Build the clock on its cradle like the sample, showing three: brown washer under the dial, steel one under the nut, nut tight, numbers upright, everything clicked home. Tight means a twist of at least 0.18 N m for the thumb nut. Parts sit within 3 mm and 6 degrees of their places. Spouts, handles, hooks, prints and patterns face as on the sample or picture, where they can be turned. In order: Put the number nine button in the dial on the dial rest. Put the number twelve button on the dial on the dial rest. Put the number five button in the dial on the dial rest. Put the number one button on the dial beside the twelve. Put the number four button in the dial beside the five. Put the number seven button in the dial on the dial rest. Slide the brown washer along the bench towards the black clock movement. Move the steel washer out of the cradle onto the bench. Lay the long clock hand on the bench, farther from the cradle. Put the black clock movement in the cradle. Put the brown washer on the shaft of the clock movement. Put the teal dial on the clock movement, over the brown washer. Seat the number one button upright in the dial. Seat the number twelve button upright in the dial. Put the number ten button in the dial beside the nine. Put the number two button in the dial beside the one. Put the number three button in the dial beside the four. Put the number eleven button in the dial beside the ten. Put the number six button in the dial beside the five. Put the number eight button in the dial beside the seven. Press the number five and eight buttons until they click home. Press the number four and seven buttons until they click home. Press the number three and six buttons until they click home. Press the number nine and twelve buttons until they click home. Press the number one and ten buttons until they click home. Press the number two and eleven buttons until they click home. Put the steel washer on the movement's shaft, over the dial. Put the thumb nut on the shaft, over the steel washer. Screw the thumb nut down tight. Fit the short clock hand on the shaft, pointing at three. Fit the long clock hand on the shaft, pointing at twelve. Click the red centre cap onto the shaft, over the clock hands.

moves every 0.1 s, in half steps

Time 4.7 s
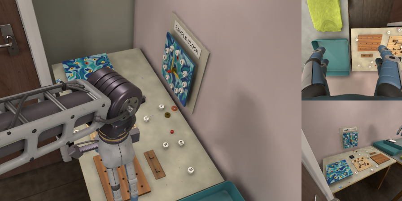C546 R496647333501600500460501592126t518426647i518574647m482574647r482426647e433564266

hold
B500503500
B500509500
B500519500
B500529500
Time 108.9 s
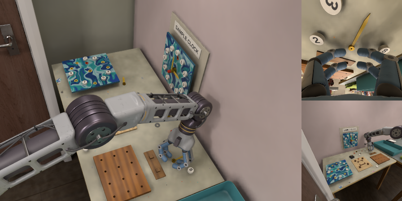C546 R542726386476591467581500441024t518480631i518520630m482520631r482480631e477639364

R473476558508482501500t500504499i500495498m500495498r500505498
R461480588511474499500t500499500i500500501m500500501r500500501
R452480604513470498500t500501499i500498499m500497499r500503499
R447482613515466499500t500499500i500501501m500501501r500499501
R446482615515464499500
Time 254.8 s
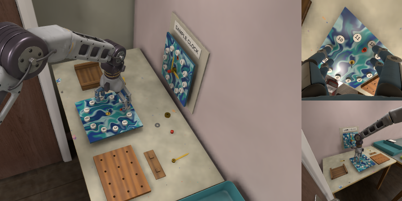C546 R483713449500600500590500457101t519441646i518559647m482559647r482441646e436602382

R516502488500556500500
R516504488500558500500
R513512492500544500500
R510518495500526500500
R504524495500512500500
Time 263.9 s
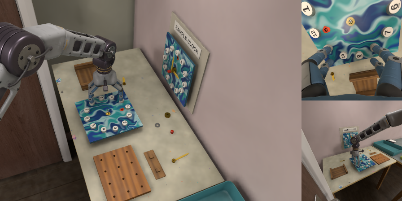C546 R474716459501600500402501481103t519441646i518560645m482559647r482441646e432606389

R496558499
hold
R495558496i500498503
R497558497501500509500i500497504
R499556497501500515500
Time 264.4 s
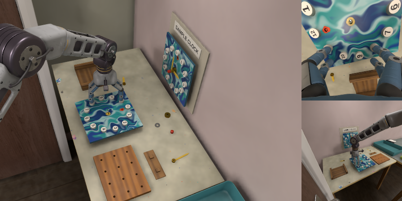C546 R475716459500600499402500481103t519441645i518560645m482559647r482441646e432607389

R499558497501500515500t499500502i500497504
hold
Rt499498503
R494554498i500496502
R495536496502500507500i500495502
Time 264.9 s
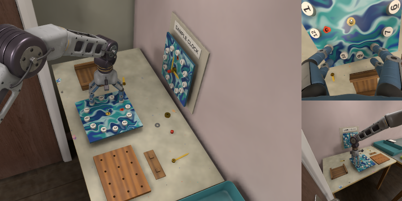C546 R475716459500600498402500482102t519442646i518561647m482559647r482441646e432608389

R495512496504500501500
R497492497t499497501
R499474497i500496501
R500466500504500501500t500500499i500499500
R499470502t501501499i500502499
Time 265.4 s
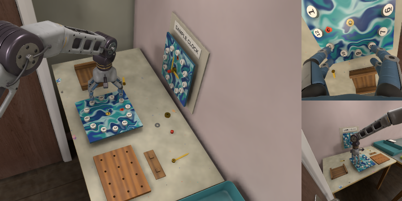C546 R474711458500600500402500481100t518440648i518556648m482559647r482441646e431604387

R500484500i500503498
hold
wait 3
Rt500498500i500503500m500502500r500498500
Rt500493501i500507501m500507501r500493501
Rt500489500i500512500m500512500r500488500
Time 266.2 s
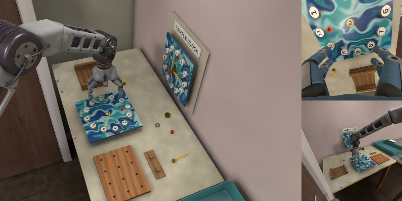C546 R474710458500600500402500481108t519438647i518562647m482562647r482438647e431603387

Rt500488499i500512500m500512500r500488500
Rm500508499
hold
Rr500499500
hold
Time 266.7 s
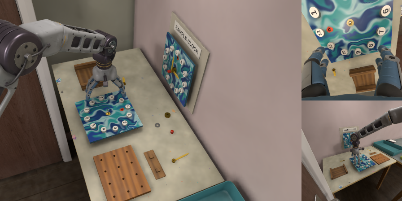C546 R474710458500600500402500481126t519426646i518574647m482574647r482426646e431603387

Rt500504500i500498500m500498500r500502500
R502490501t500507500i500495500m500494500r500506500
R507480498t500510500i500492500m500491500r500509500
R526482492502504501500t500510500i500490500m500490500r500510500
R545494483503508499500t500509500i500490500m500490500r500510500
